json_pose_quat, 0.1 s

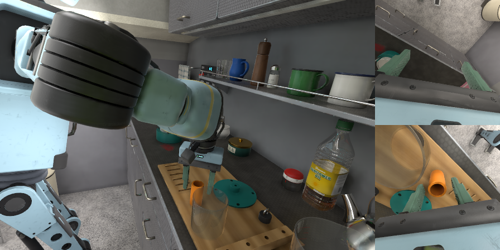R 302 -497 66, 0 1 -100, -57 82 1, 57. L 309 179 288, 0 0 -100, 0 100 0, 110. Base. Camera -44 -810 402, 64 70 -32, 75 -66 8
{"right": {"position": [0.302, -0.497, 0.066], "rotation": [0.001, -0.301, 0.954, 0.003], "gripper": 0.057}, "left": {"position": [0.309, 0.179, 0.288], "rotation": [0.000, 0.001, -1.000, 0.001], "gripper": 0.110}, "base": [0.000, 0.000, 0.000]}

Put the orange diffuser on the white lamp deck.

{"right": {"position": [0.302, -0.498, 0.066]}}
